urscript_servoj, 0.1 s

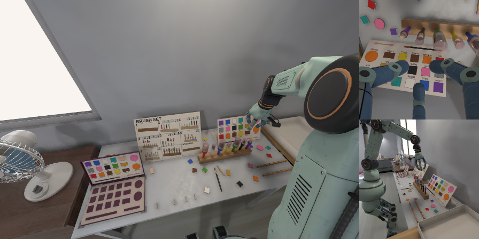R joints 33 15 96 4 52 -98, 431 -286 275, 13 -12 -98, 44 89 -5, 34, tips 0 -25 146, 22 13 146, -22 12 146. Torso joints 255. Base. Camera 56 193 730, 73 -15 -67, -20 -98 0
servoj([0.5776, 0.2549, 1.6752, 0.0678, 0.9021, -1.7159])
rq_move(194)
set_thumb([0.000, -0.025, 0.146])
set_index([0.022, 0.013, 0.146])
set_middle([-0.022, 0.012, 0.146])
set_torso([0.255])
set_base([0.000, 0.000, 0.0000])

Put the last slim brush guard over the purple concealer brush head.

servoj([0.5367, 0.1231, 1.7545, 0.0519, 0.8701, -1.5724])
set_index([0.022, 0.012, 0.146])
